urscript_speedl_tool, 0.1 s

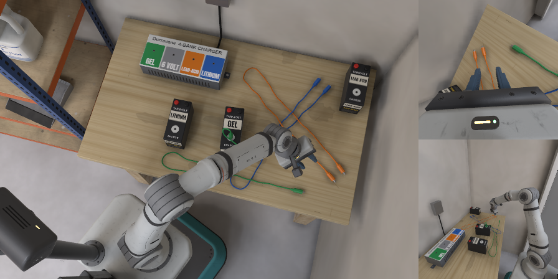R 237 1418 329, 51 85 -12, -81 43 -41, 34. Base. Camera 1538, -5 96 28, 100 6 0

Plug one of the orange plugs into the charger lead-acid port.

speedl(in_tool([0.029, -0.084, 0.181, -0.45, 0.71, -0.71]), a=5)
rq_move(176)
set_base([0.000, 0.000, 0.00])
